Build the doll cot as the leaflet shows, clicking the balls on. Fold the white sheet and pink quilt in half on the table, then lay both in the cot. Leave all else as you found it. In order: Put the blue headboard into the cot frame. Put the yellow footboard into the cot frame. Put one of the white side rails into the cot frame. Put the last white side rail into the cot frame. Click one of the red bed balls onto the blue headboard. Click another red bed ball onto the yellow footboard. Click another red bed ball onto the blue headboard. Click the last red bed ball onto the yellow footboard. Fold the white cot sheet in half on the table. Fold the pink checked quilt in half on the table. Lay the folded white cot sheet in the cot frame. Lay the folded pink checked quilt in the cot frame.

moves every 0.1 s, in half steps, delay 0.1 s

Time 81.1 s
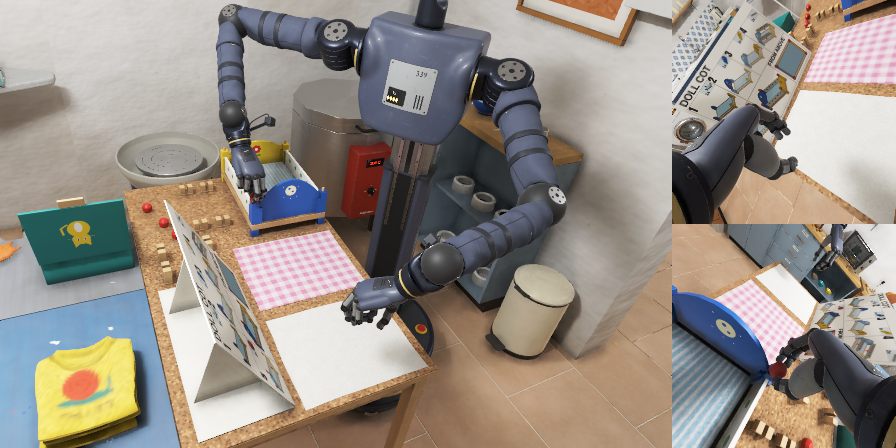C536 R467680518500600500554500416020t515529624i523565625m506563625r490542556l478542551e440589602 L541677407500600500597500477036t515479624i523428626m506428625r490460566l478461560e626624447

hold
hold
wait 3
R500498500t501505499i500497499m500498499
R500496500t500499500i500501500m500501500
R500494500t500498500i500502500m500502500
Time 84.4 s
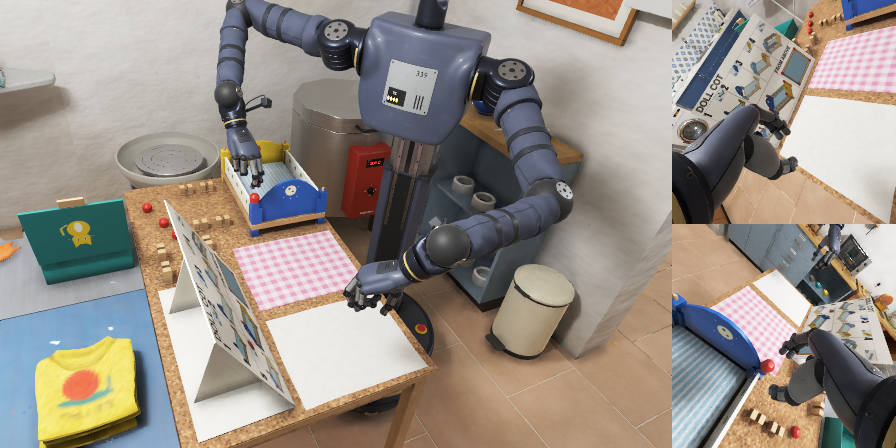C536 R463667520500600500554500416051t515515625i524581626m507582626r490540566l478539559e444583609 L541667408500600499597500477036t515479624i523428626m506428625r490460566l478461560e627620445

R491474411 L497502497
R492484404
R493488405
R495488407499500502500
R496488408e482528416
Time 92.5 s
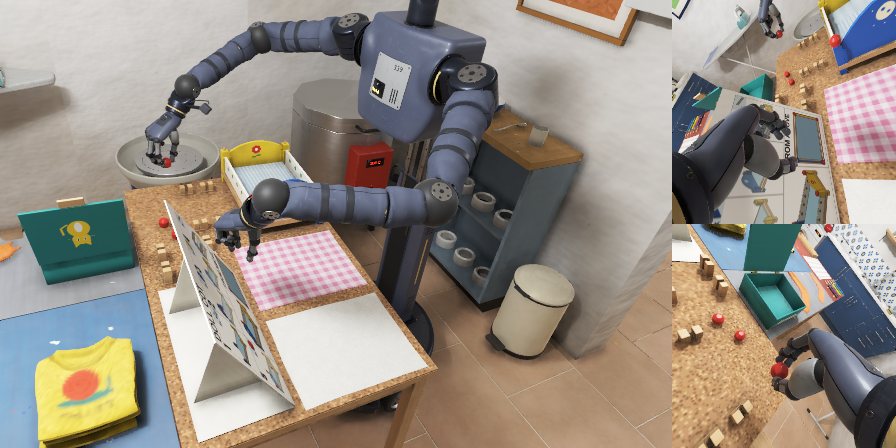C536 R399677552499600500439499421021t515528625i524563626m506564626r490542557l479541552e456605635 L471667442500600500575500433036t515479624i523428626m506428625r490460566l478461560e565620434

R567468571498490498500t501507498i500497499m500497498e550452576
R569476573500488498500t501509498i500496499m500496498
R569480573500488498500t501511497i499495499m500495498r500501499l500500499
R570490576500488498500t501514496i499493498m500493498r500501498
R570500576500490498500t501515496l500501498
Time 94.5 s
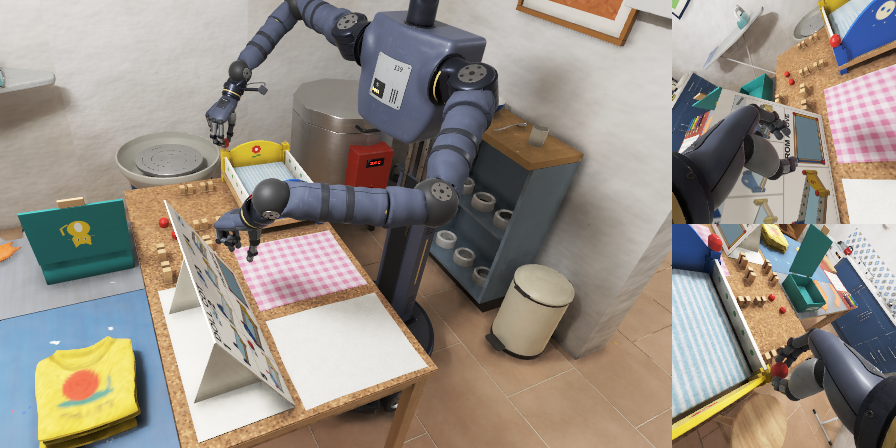C536 R433678589500600499454499411020t515528624i525563625m506564625r489543556l478542551e481585664 L472667442500600500575500433036t515479624i523428626m506428625r490460566l478461560e565620434

R498510500
R500512500
R502512500
hold
R502502500
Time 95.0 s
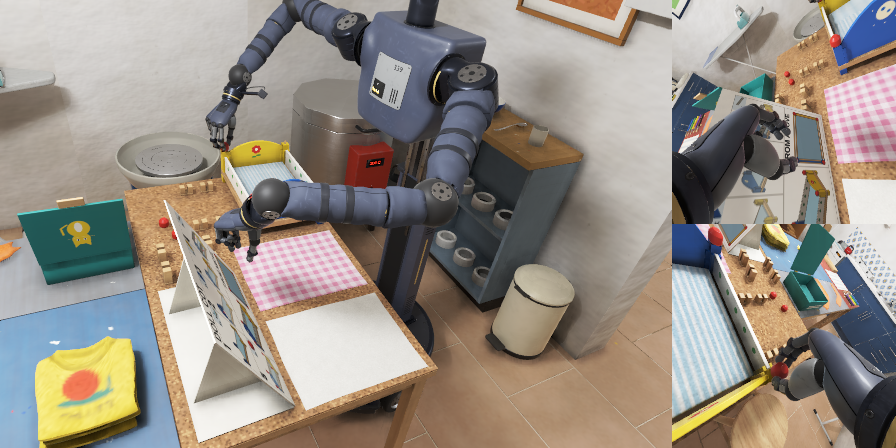C536 R432681589500600499454499411020t515528624i524563625m506564625r489543556l478542551e480586663 L471667442500600500575500433036t515479624i523428626m506428625r490460566l478461560e565620434

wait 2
R500498500t501507498i499497499m500496498
R500496498t500501500i500499500m500499500
R500494498t500499500i500501500m500501500
R500490500t500498500i500503500m500503500
R500484500t500497500i500504500m500504500
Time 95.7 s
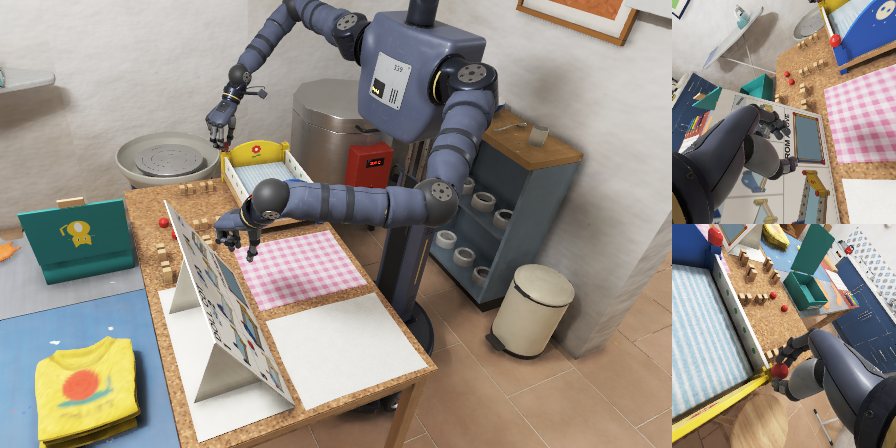C536 R432680589500600499454499411022t515527625i525563625m506564625r489543556l478542551e480586663 L471667442500600500575500433036t515479624i523428626m506428625r490460566l478461560e565620434

R502478500t500494500i500506500m500507500r500499501l500499501
R503474505t500493500i500509500m500509500r500500503l500500503
R506474511r500498505l500499504
R512484523i499504500r500499503
R515496528i499502500r501497504l501498504
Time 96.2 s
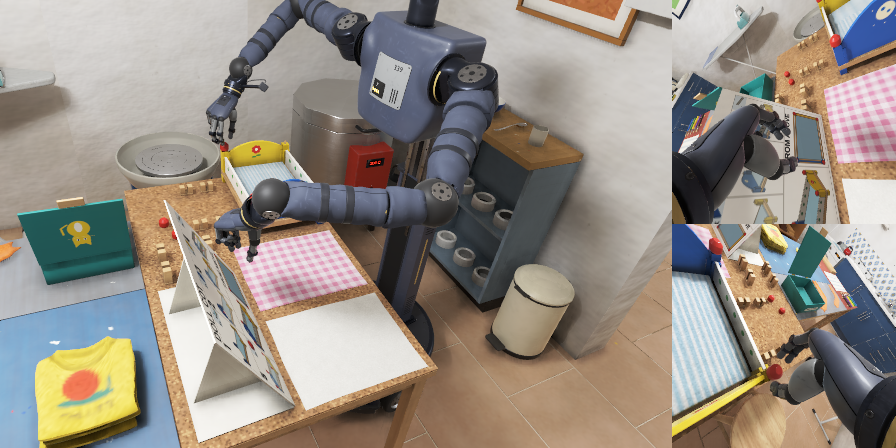C536 R433675590500600499454499411039t515519624i525574625m506575625r490542559l478541554e483583665 L471667442500600500575500433036t515479624i523428626m506428625r490460566l478461560e565620434

R512504523r501498504
R508508512l501499503
R503514505r500500502
R500520500l500500502
R500524500r499501501l500500501
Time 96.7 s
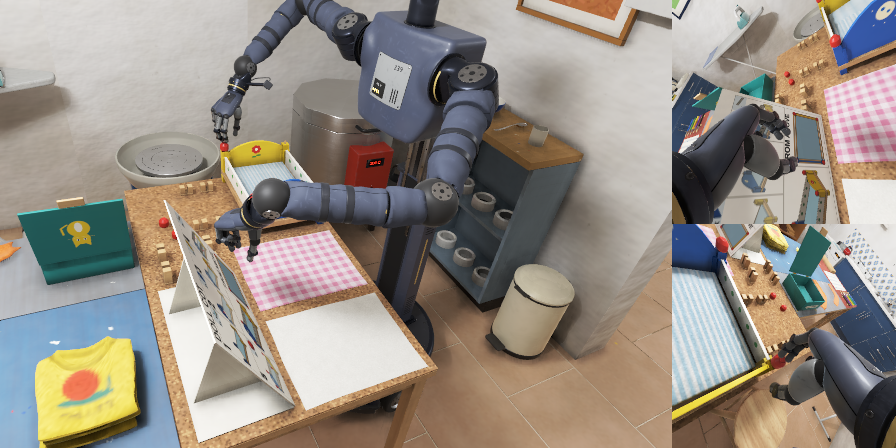C536 R436676595499600499454499411042t515518624i524575625m506576625r491539565l479539559e486581667 L472667442500600500575500433036t515479624i523428626m506428625r490460566l478461560e565620434

R503528505
R503526505m500504503r500501501
R503524507m500505504
Rm500506505
Rm500507506
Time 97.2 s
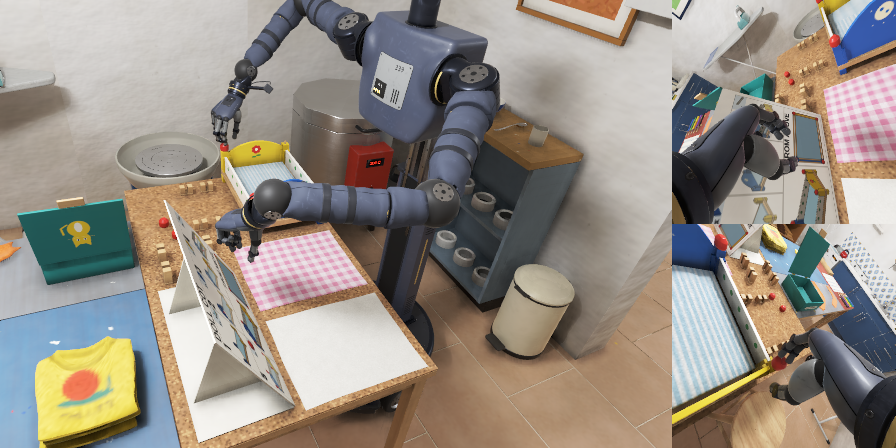C536 R435677594497600497454496411040t515518624i524575625m506572622r490540566l479539560e485582666 L472667441500600500575500433036t515479624i523428626m506428625r490460566l478461560e565620434

R502520509t500497500i500503500m500511506
R502504509m501513506
R503486507m501514506
R500470502m501513505
R496458491502498498500m500504501
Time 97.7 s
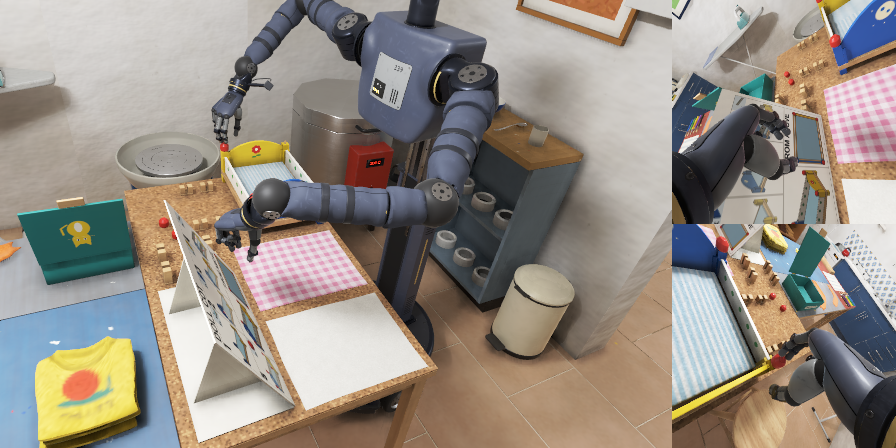C536 R436675595499600499454498411050t515516624i524578625m507584628r490540566l479539560e486581667 L471667442500600500575500433036t515479624i523428626m506428625r490460566l478461560e565620434

R490452459502492498500m499495498
R484456429500488498500m499493497
R478470410500486500500
R473486405500484500500m500498499
R471498402500482500500
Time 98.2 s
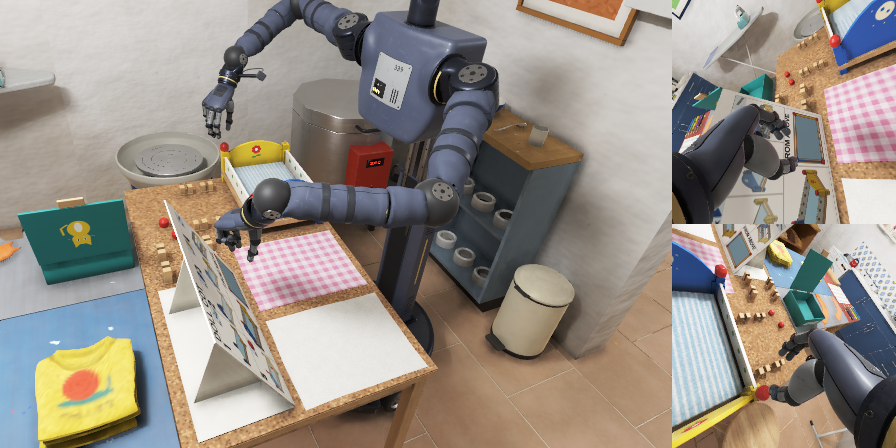C536 R432665579500600499463499407048t515515624i524578625m506579626r490540566l479539560e481584664 L472667442500600500575500433036t515479624i523428626m506428625r490460566l478461560e565620434

R474502401500482500500
R475508401500484500500
R475512401500484500500e437542428
R475516401500484502500e441536420
R475520403500484502500
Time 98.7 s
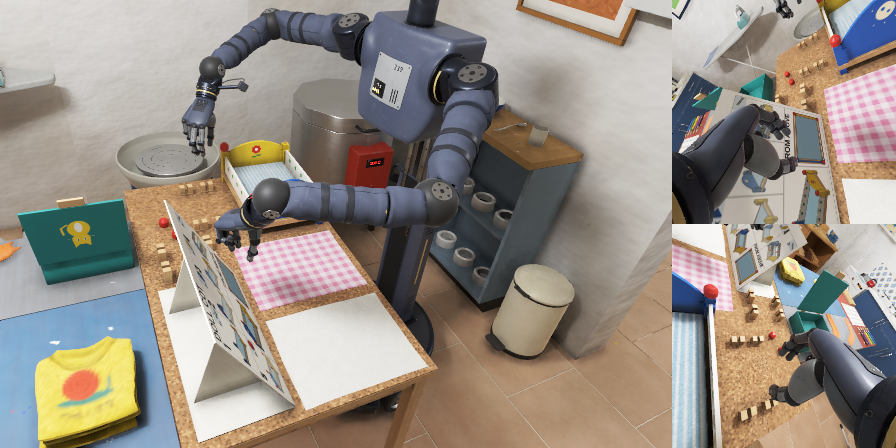C536 R425666551501600500479500402048t515515624i524578625m506579626r490540566l479539560e463598647 L472667442500600500575500433036t515479624i523428626m506428625r490460566l478461560e565620434

R477526405500484500500
R476530407500484502500
R476536409500484502500
R477542412500484502500
R479550416500486502500
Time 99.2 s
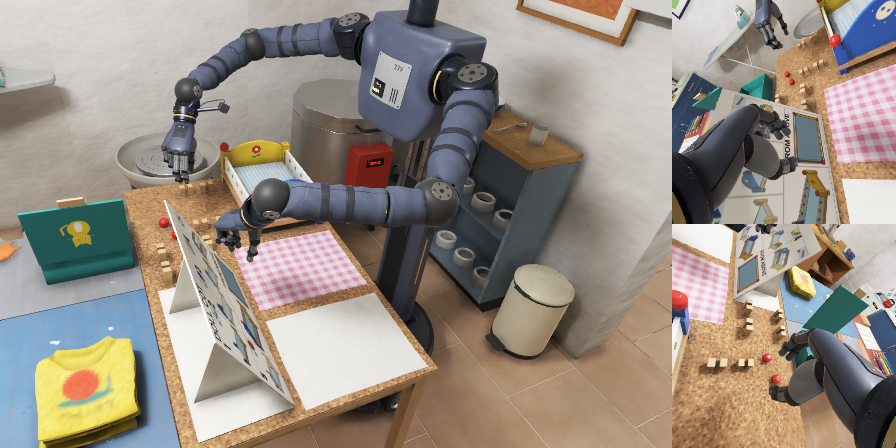C536 R418675525501600500495500400048t515515624i524578625m506579626r490540566l479539560e451609622 L472667442500600500575500433036t515479624i523428626m506428625r490460566l478461560e565620434

R481558423500488502500
R484572438500490502500e500538410
R487580452500492500500
R493570476500496502500
R499554494500498502500
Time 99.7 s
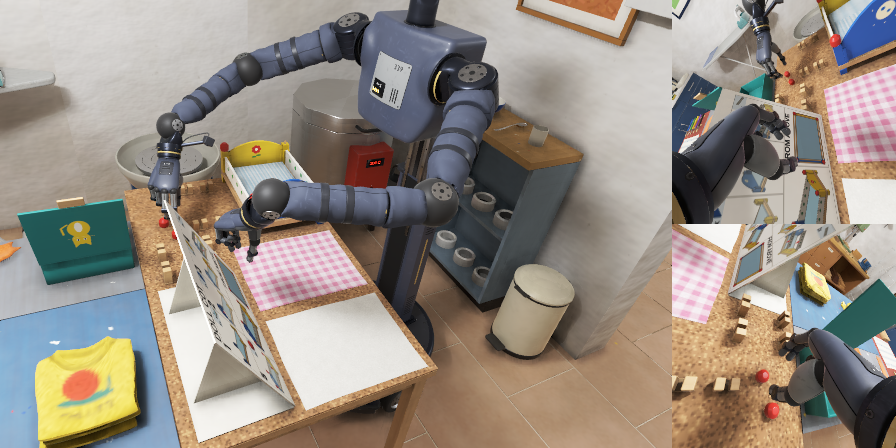C536 R414693507501600501505501400048t515515624i524578625m506579626r490540566l479539560e450620596 L471667441500600500575500433036t515479624i523428626m506428625r490460566l478461560e565620434

R500528502
hold
hold
hold
R498516502t500504500i500496500m500495500
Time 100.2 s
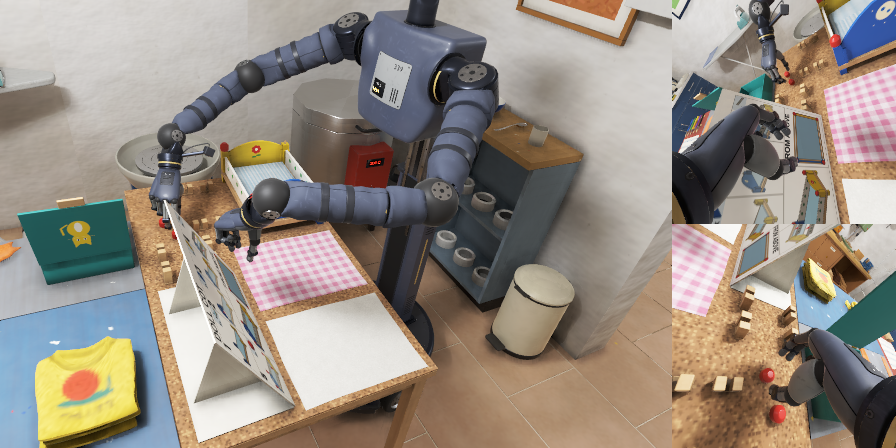C536 R414699507500600500505500400048t515515624i524578625m506579626r490540566l479539560e452624592 L472667442500600500575500433036t515479624i523428626m506428625r490460566l478461560e565620434

R498532502t500512500i500488500m500488500
R500540502498500500500m500487500
R500540500t500511500i500490500m500494500
R498536500t500503500i500496500m500495499
R500530500t500503500i500497500
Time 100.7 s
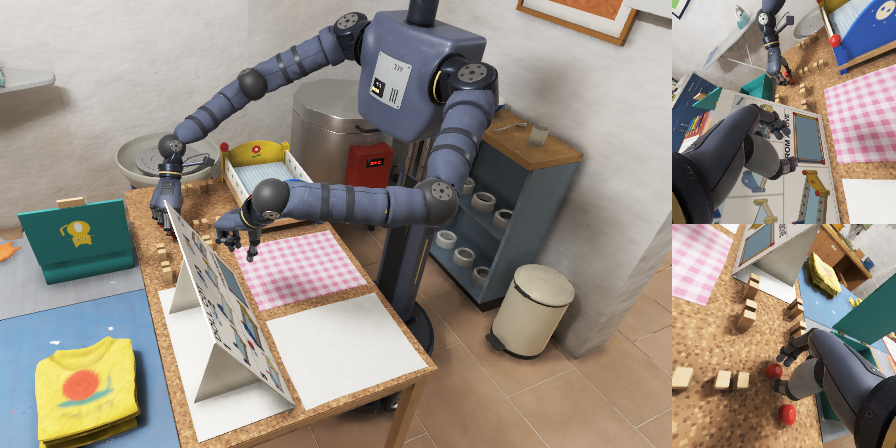C536 R414708507500600500506500400022t515528625i524565625m506567626r490540566l479539560e455628588 L471667442500600500575500433036t515479624i523428626m506428625r490460566l478461560e565620434

R500516500t501504499m500496499r500500499
Rt501509498i499496499m500496499r500500497l500500498
Rt502511497i499495499m500495499
Rt502512497i499494499m500495499r500500497l501500497
Rt502512497i499493498m500494498r500500497
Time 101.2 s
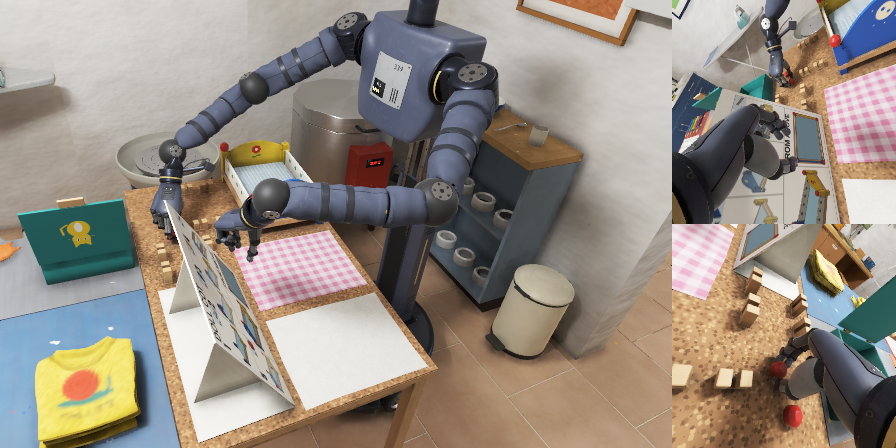C536 R414711507500600499505499400020t515529624i524565626m506563625r490540564l478539558e456630586 L472667442500600500575500433036t515479624i523428626m506428625r490460566l478461560e565620434

Rt501513497i499492498r500500497l501501498
Rt501513496r500500497l500501498
Rt501510498i499495499m500496499r500500497l500500498
R500498502l500500498
R500480500r500501498l500501498
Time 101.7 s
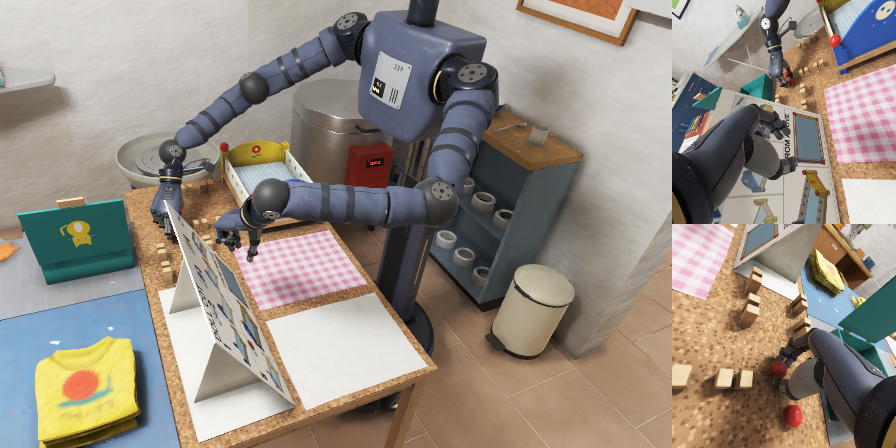C536 R414711507500600499505499400020t515528624i524565626m506563625r490540559l479540554e456630586 L472667442500600500575500433036t515479624i523428626m506428625r490460566l478461560e565620434

R502456500t501508498i499495499m500497499l500501498e482474529
R505428503500498500500t501505499i500497499m500498499l500501499e475458544
R515408505500496500500t501504499r499501501l500500501e475452552
R529404508500492500500e479450555
R542410513500488500500t500504499r500500502l501499502
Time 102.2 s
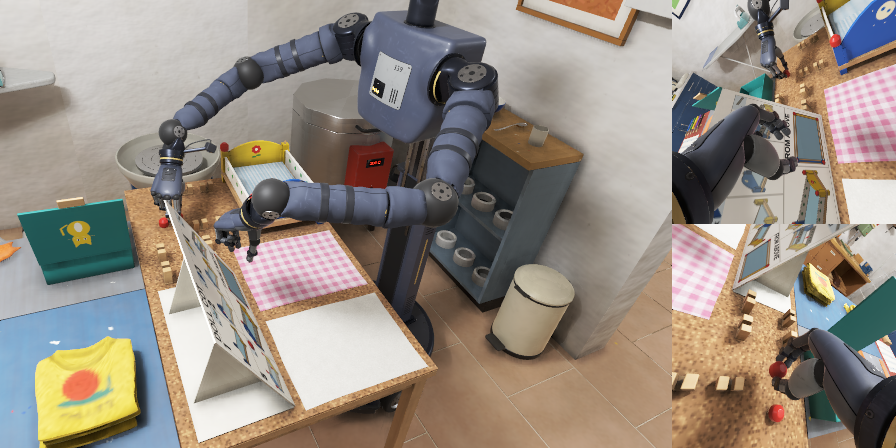C536 R416693508499600499508500400021t515528625i524565626m506563625r490541558l478541553e451622595 L471667442500600500575500433036t515479624i523428626m506428625r490460566l478461560e565620434

R556416518500484498500t500506498i499496499
R565424522500480498500t501509498i499495499m500497499
R572434525500478500500t501510498m500496499r500501498l500501498
R581440525500476498500t501513497i499493498m500495498
R585446526500474498500r499501497e502472539
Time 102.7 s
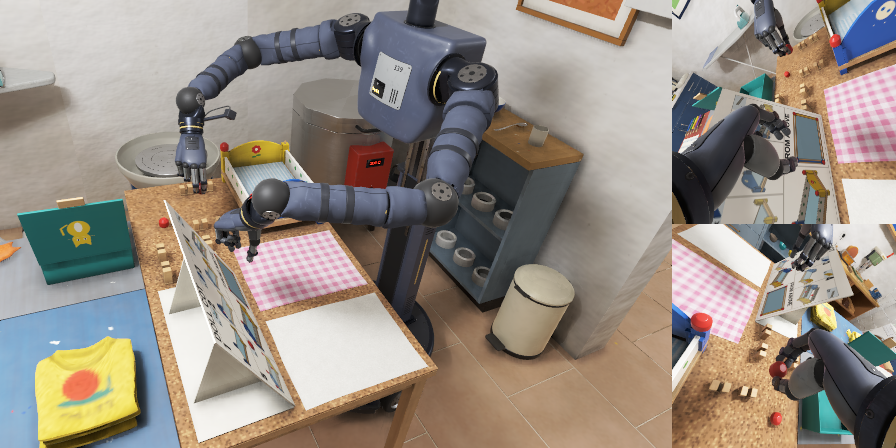C536 R433672514499600499525500403020t515529624i524565626m506563625r490542559l479541553e449612610 L471667442500600500575500433036t515479624i523428626m506428625r490460566l478461560e565620434

R586452528500472498500t501510497i499494498l500501498
R590460529500472498500t501509498m500496499r500501498
R594468530500472498500r500501499
R594472530500472498500
R596476530500472498500
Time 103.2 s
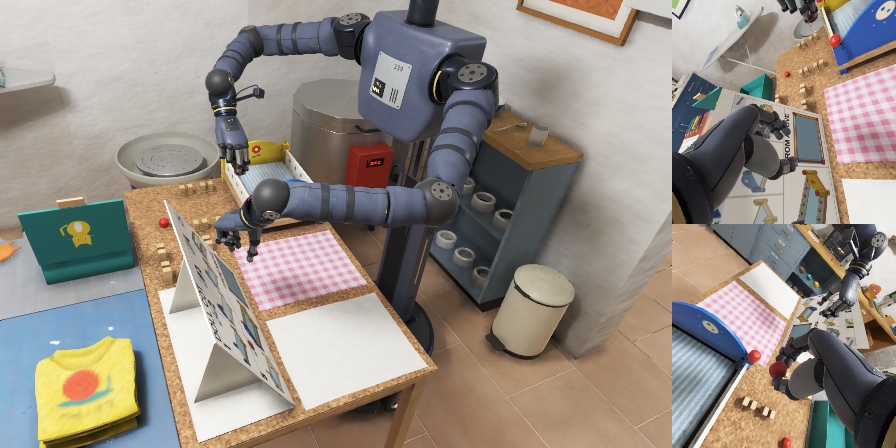C536 R458661523499600499549500413020t515528624i524565625m506563625r490543556l478542551e450606620 L472667442500600500575500433036t515479624i523428626m506428625r490460566l478461560e565620434

R598482530500470498500e503490515
R598488530500470498500
R596494530500470498500t502508498i499495499m500497499
R598500530500470500500
R597508532500472500500t501507498i499496499m500498499l500500501
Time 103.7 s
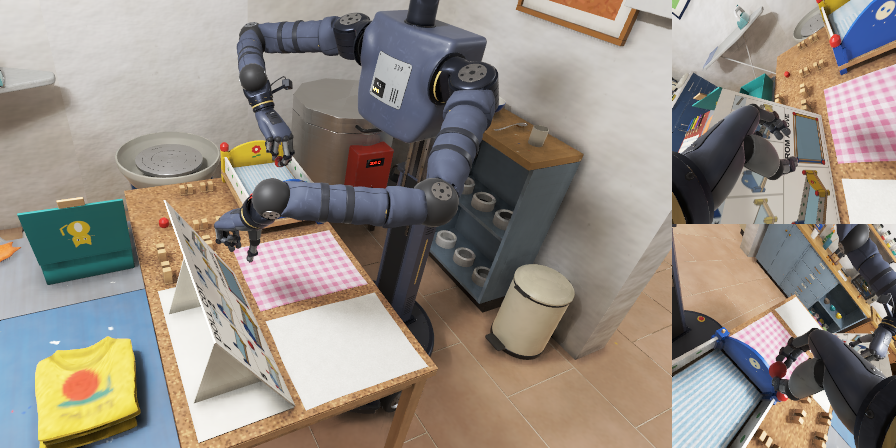C536 R485657531499600499571500430020t515528624i524565625m506563625r490543556l478542551e451605624 L472667442500600500575500433036t515479624i523428626m506428625r490460566l478461560e565620434

R596516532502472498500t500505499i499496499r500499501l500499501
R592528529502472498500r500499502l501499502e496520479
R587540526500474498500t500507499
R569554522500480500500t501508498i499495499
R550562516500486500500
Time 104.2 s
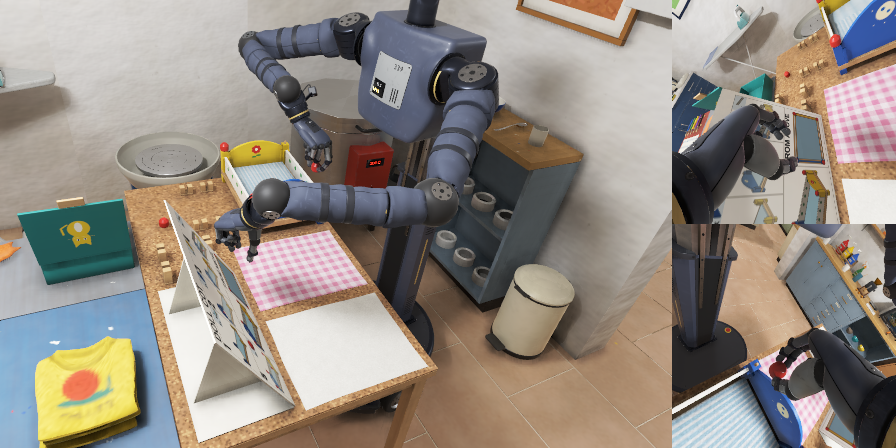C536 R510665540500600500587500450021t515528625i524565626m506563625r490542558l479541553e451611620 L472667442500600500575500433036t515479624i523428626m506428625r490460566l478461560e565620434

R527558510500492498500m500497499l500500499
R509546504t501508498r500501499
R502524500498498500500t501507499
R500508500
hold
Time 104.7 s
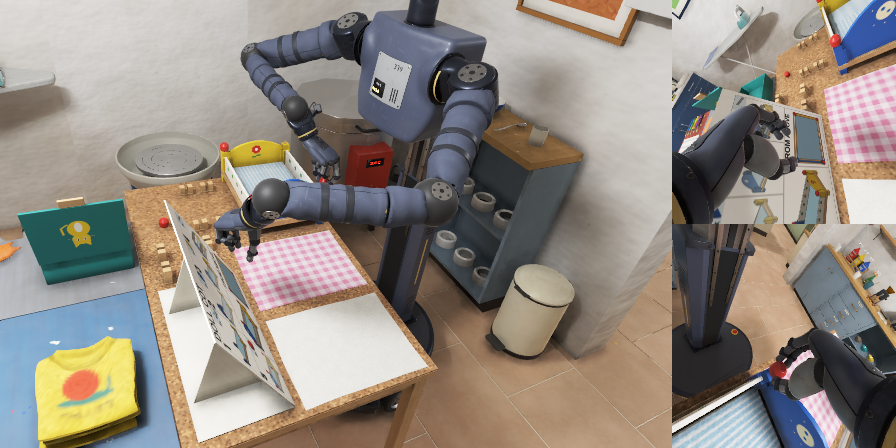C536 R515677542500600499589500455021t515528625i524565626m506563625r490543557l478541552e453618618 L471667442500600500575500433036t515479624i523428626m506428625r490460566l478461560e565620434

Rt500506498m500498499r500499500l500500501
Rt500505499i500497499m500499500r500499501
R498500498r500499502l501500502
R497504495t501506499
R499508496m500498499
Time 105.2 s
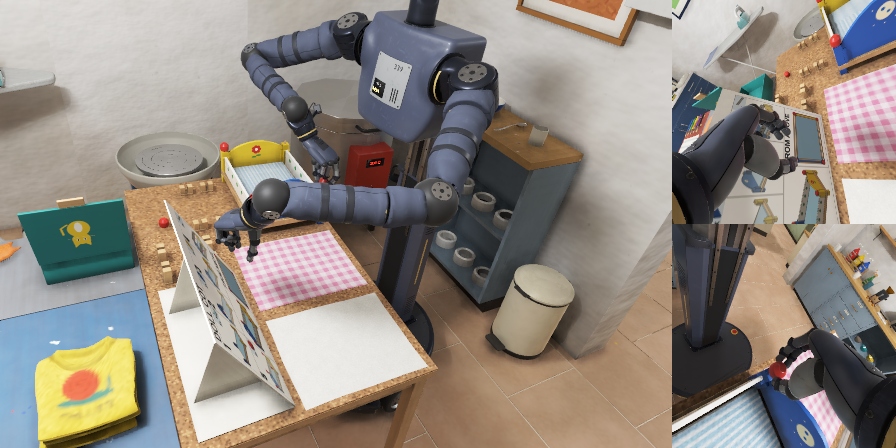C536 R514677541500600499589500455021t515528625i524565626m506563626r490542559l479541553e453618618 L472667442500600500575500433036t515479624i523428626m506428625r490460566l478461560e565620434

R500510498i499496499
R500510500t501505499
R500510502
R500512502
R500512500
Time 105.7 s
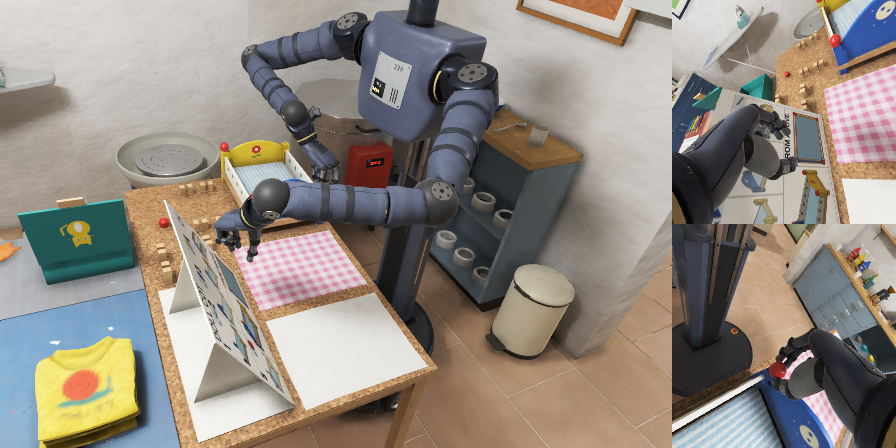C536 R514680541500600499589500455021t515528625i524565626m506563625r490542559l479541554e454620618 L472667442500600500575500433036t515479624i523428626m506428625r490460566l478461560e565620434

R500508500
Rt501507498m500498499
Rt501509498i499495499m500497499r500500499l500500499
Rt501511497i499494498m500496499r500501498l500500498
Rr500500498
R500500500t500504499i500497499m500499499r499500500l501500500
R500496498t500499500i500501500m500501500r500500502l500500501
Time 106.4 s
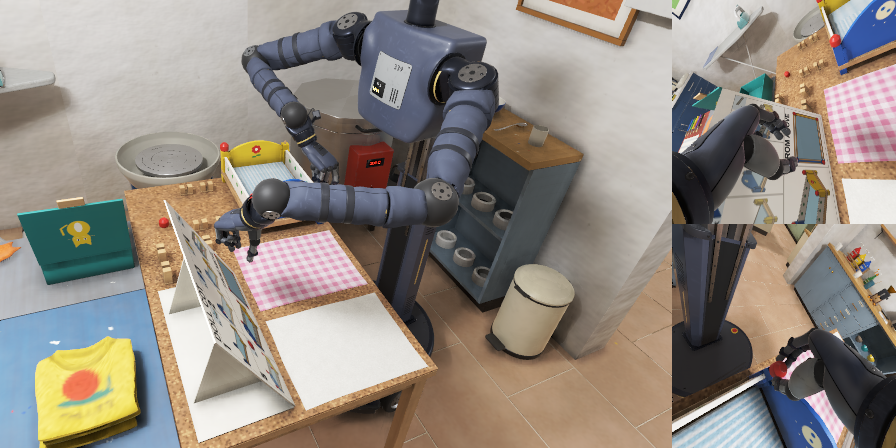C536 R514681541500600499589500455020t515529624i524565625m506562625r490542558l479541552e454620618 L472667442500600500575500433036t515479624i523428626m506428625r490460566l478461560e565620434

R500494498t500498500i500502500m500502500
R500492500t500497500i500503500m500503500l500500501
R500486500t500496500i500504500m500504500
R500480500t500492500i500508500m500510500r500500502l501499502
R495474503m500509500l500499504
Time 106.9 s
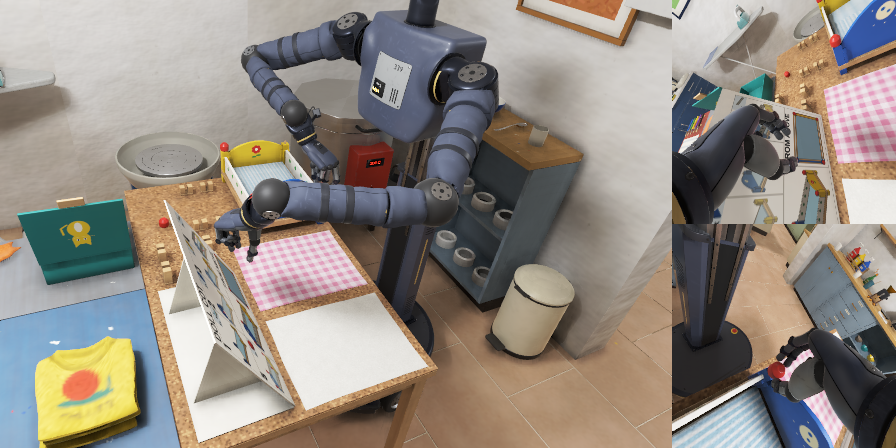C536 R514679541500600499589500455027t514525624i524569625m506566625r490542560l478541554e453619617 L471667442500600500575500433036t515479624i523428626m506428625r490460566l478461560e565620434

R491472506l500499504
R481482512r500500502l500499503
R474494517l500500502
R478502516r500500502
R488506510
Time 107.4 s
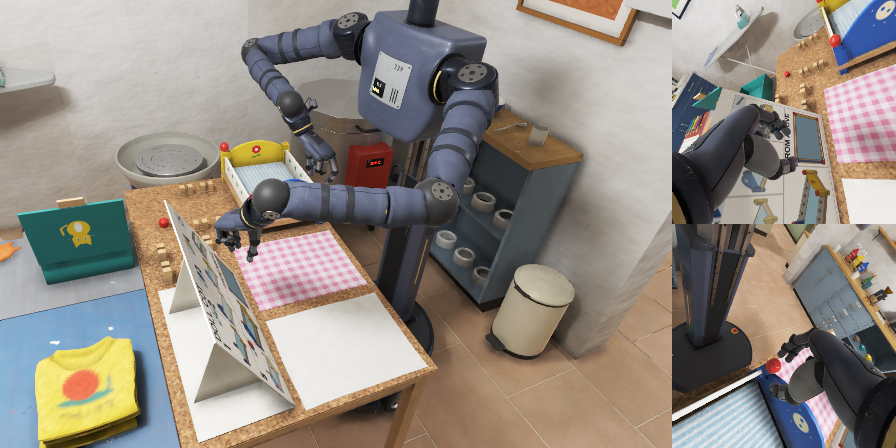C536 R510674543500600499589500455041t514518624i524575625m506575625r490542563l478539559e453615622 L472667442500600500575500433036t515479624i523428626m506428625r490460566l478461560e565620434

R495512503r500499501l501500501
R498520500r500499501
R500524500
R498528502m500501501r500499501
R495528503i499502501m500502501
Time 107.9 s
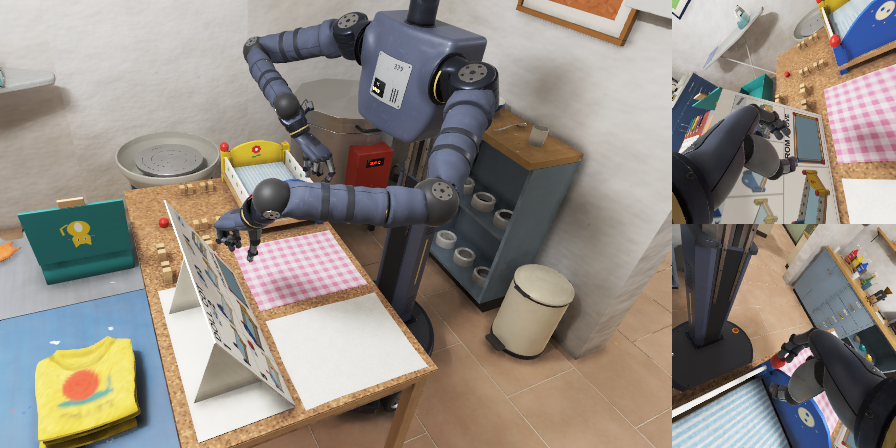C536 R509676544501600499589499455040t514518624i524574624m506573624r490541565l479539560e454615624 L472667442500600500575500433036t515479624i523428626m506428625r490460566l478461560e565620434

R493528503m500504502r500499501
Ri500504502m500505502
Ri500505502m500506502
R493526503t501498500i500508503m500509503
R493512503t501497500i500510503m501511503 L498484498
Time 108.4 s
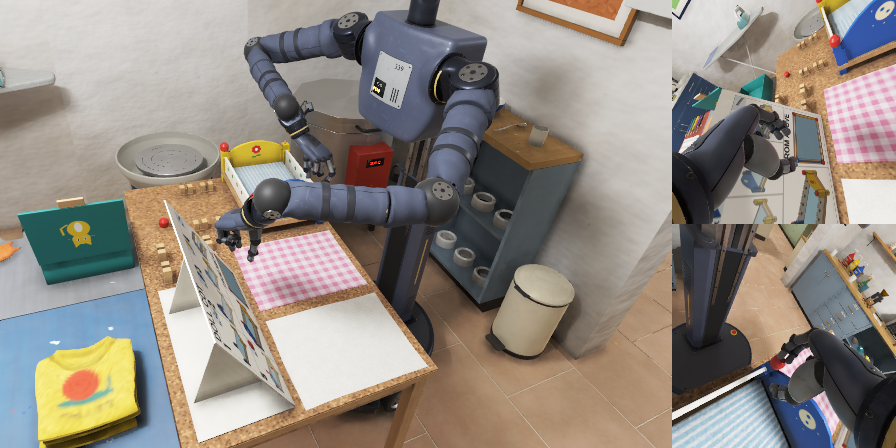C536 R510677544503600498589497455039t514518624i524572624m506572624r490540566l479539560e454615624 L472667442500600500575500433036t515479624i523428626m506428625r490460566l478461560e565620434

R493494503i500511502m501512503 L498466498
R496482499i500511501m501510502e491486492 L498456498
R500470498i500503500m500504500 L500454500
R502456498i500497499m500496499 L502468500
R502448500i500495499m499494499 L502488500
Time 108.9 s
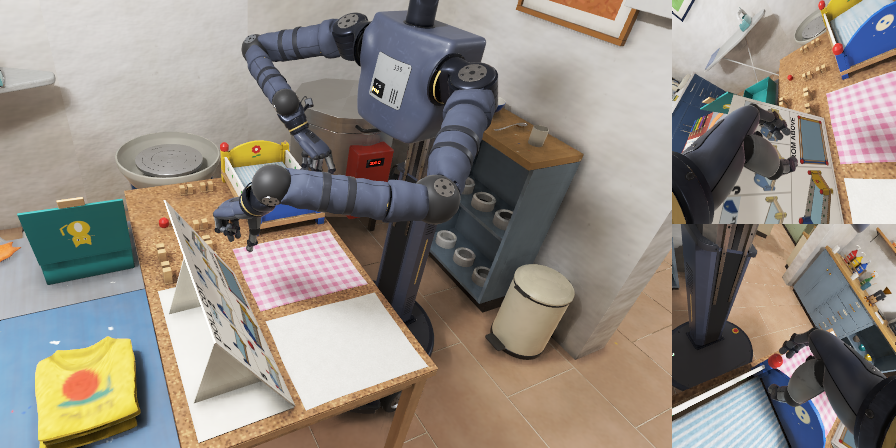C536 R508673544500600499589499455054t515515624i523584626m507585627r490540566l479539560e453613624 L471659441500600500575500433036t515479624i523428626m506428625r490460566l478461560e565617432

R500452502
R498464500m500498499
R500480500i500499500
R502492500
hold
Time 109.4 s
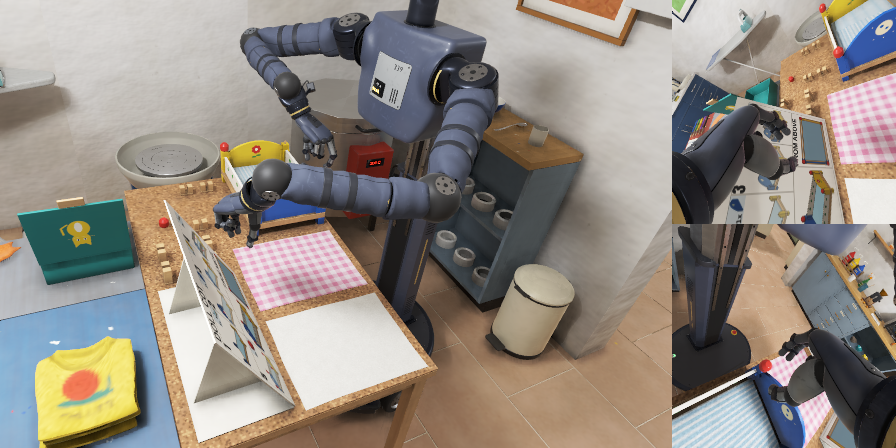C536 R508662544500600499589500455048t515515624i523579625m506578625r490540566l479539560e452609624 L472657441500600500575500433036t515479624i523428626m506428625r490460566l478461560e565616432

hold
hold
B500500496
B500500487
B500500476
L497500504 B500500466
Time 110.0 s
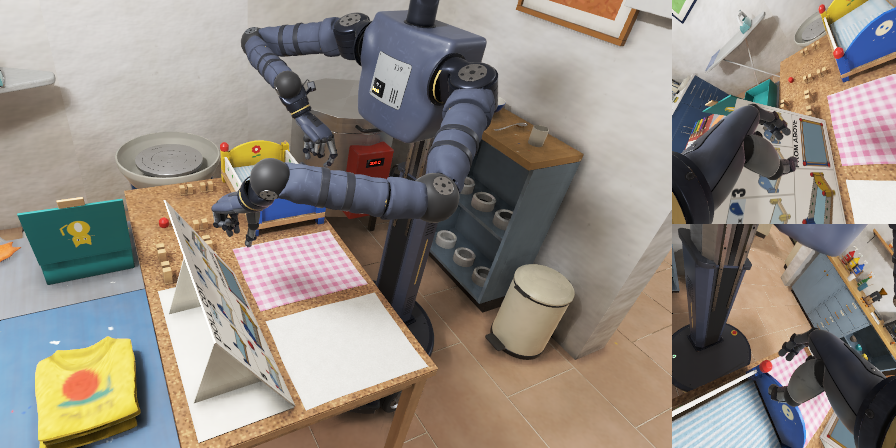C536 R508662545500600499589500454048t515515624i523578625m506578625r490540566l479539560e453609626 L470657443500600500574500432036t515479624i523428626m506428625r490460566l478461560e563616432

R497500504500502500500 B500500456
B500500448
L500498502 B500500441
L500498502 B500500434
B500500429
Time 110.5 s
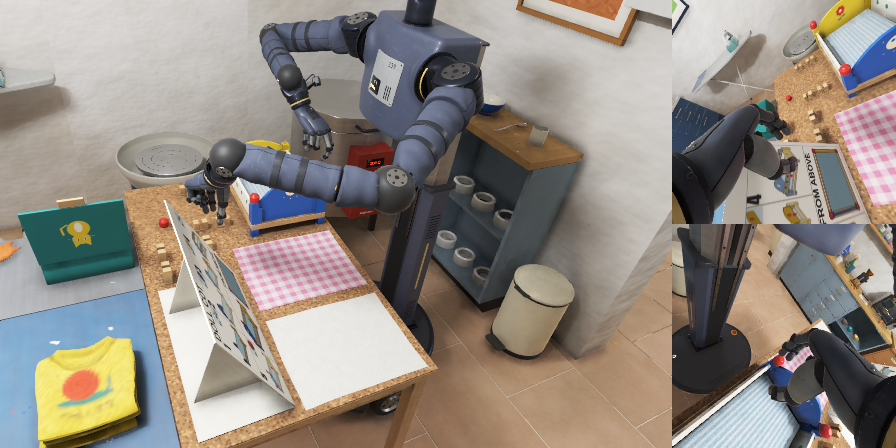C536 R507662557500600500579500438048t515515624i523578625m506578625r490540566l479539560e466608646 L451657463500600500561500420036t515479624i523428626m506428625r490460566l478461560e541616436

L500500502 B500500425
L500500502 B500500423
B500500422
B500500422
B500500424
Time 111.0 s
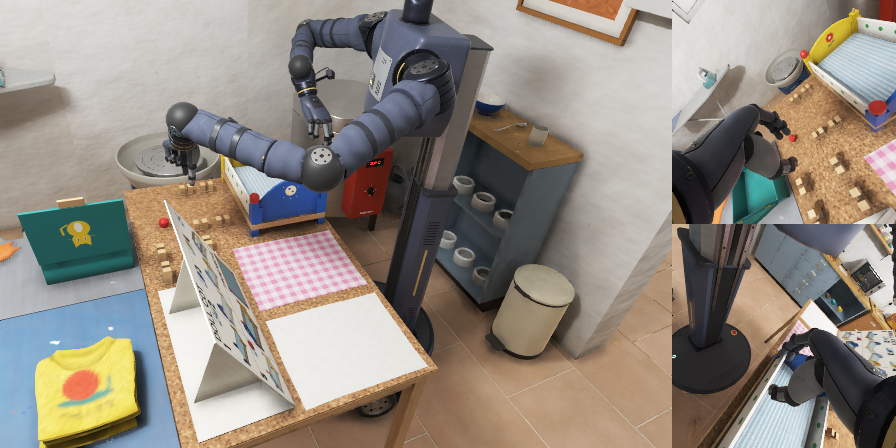C536 R508662577500600500558500418048t515515624i523578625m506578625r490540566l479539560e495608673 L428657503500600500535500406036t515479624i523428626m506428625r490460566l478461560e507616451

B500500428
B500500433
B500500439
B500500446
B500500455
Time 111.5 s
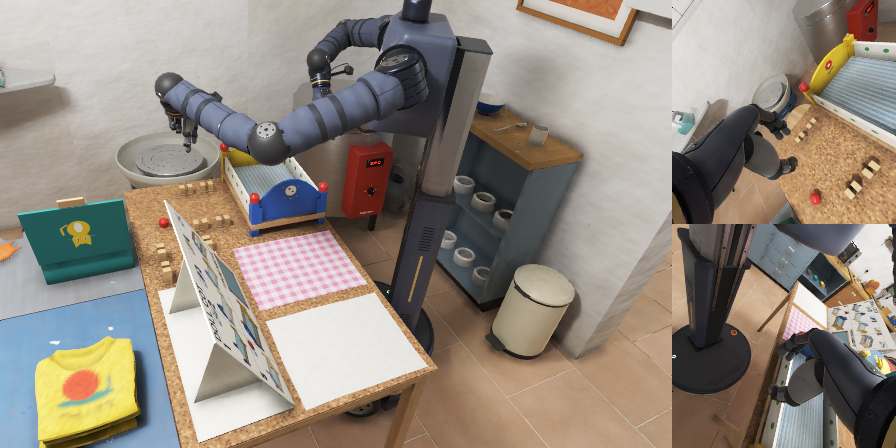C536 R515662593500600500534500406048t515515624i523578625m506578625r490540566l479539560e528608690 L418657544500600500509500400036t515479624i523428626m506428625r490460566l478461560e480616473

L501500497 B500500464
B500500474
R500500497 B500500484
L499500496
hold
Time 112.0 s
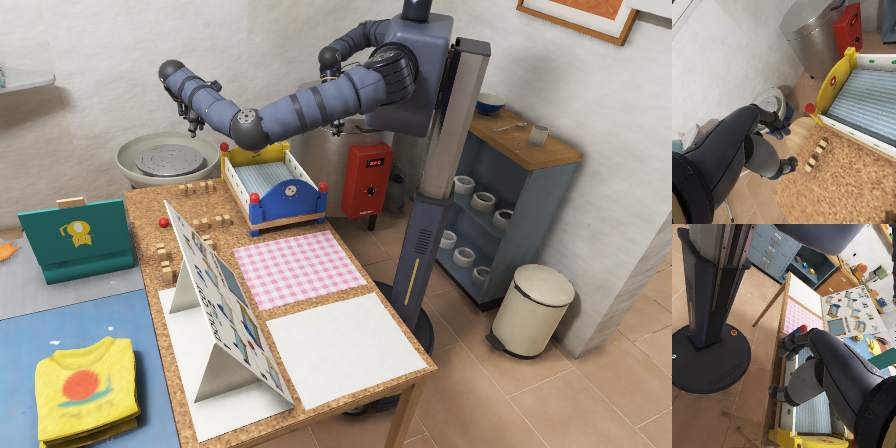C536 R520662601499600500522500402048t515515624i523578625m506578625r490540566l479539560e545608695 L417657563500600500497500400036t515479624i523428626m506428625r490460566l478461560e470616485

R499500498
hold
hold
R501500504 L500502497t500501500i500499500
R502504522 L492514481500498500500t500506500i500494500m500494500
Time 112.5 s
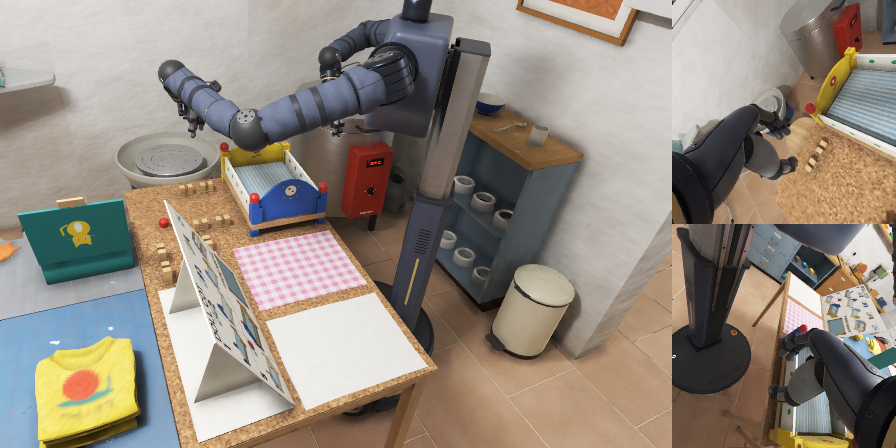C536 R520662600500600500522500402048t515515624i523578625m506578625r490540566l479539560e545609695 L417657563500600500496500400036t515479624i523428626m506428625r490460566l478461560e470616485

R507510543 L486526460500494500500
R521512565 L477536436500486500500
R533512583 L471542418500478500500
R524510594 L467540411500470500500
R502512596 L469538413500464500500
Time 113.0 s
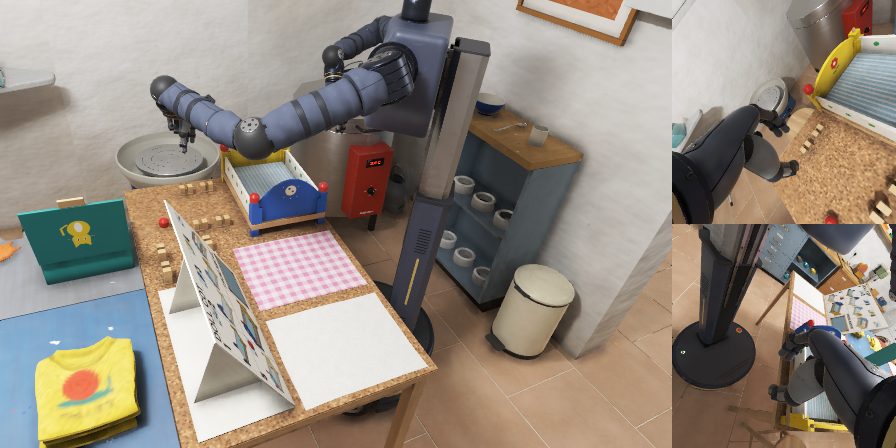C536 R524664614499600500521500402048t515515624i523578625m507578625r490540566l479539560e562603700 L412665550500600500507500400047t515484624i523422626m506422625r490460566l478461560e474619478

R472516589 L469538417500462500500
R448520582 L469544423500464500500e523502461
R435528572 L471554428500464500500
R435536560 L474564436500466500500
R460542537502500499500 L482580448500472500500
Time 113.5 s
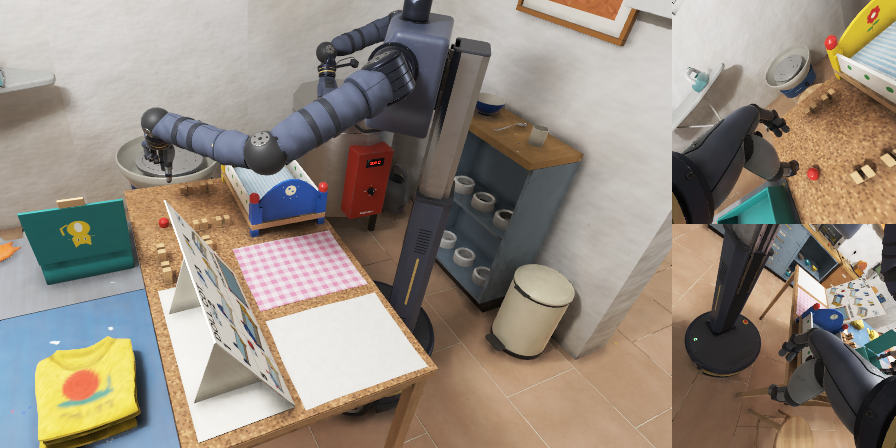C536 R515669638499600499521499402048t515515624i523578625m507578625r490540566l479539560e570599701 L404677527500600500541500409048t515484624i523422626m506422625r490460566l478461560e481621467

R484542515 L488590463498478501500
R497526502 L495578481
R500508500 L499556496
L500530500
hold
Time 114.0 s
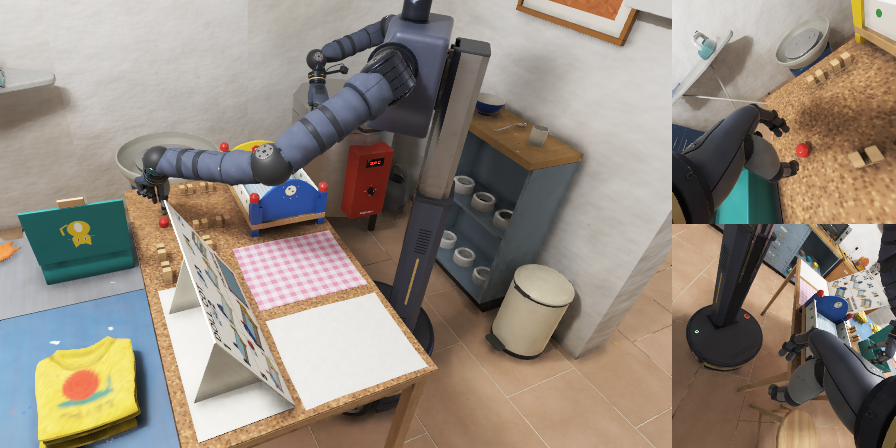C536 R509677643500600500521500402048t515515624i523578625m507578625r490540566l479539560e566602700 L401697518500600500555500416048t515484624i523422626m506422625r490460566l478461560e483629470

L500500500500498500500
hold
hold
L498516501t500494500i500505500m500504500
L500532503500502500500t500487500i500512500m500512500
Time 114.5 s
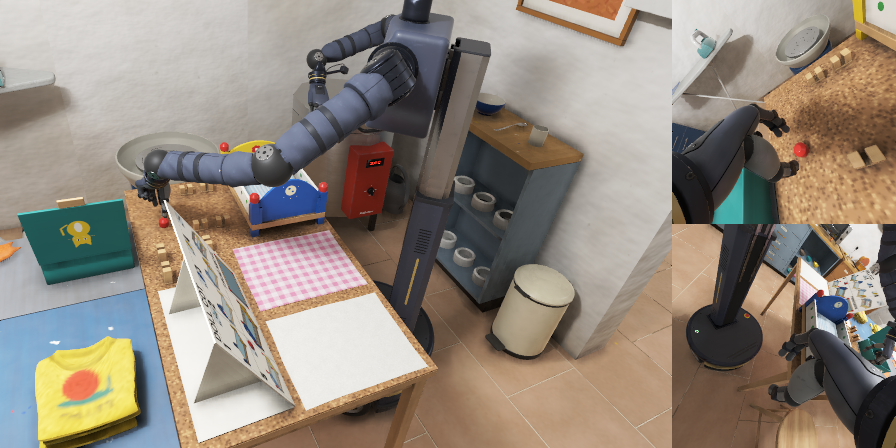C536 R509677643500600500521500402048t515515624i523578625m507578625r490540566l479539560e566602700 L401699519500600500555500417048t515484624i523422626m506422625r490460566l478461560e483629471

L501538504t500487500i500513500m500512500
L500538503t500499500i500502500m500502500
L498536501t501493499i500504499m500503499r500499499l501500499
L500532500t500498500i500503500m500504500r500499500l501500500
L500518500t501494499i500505499m500504499l500500499
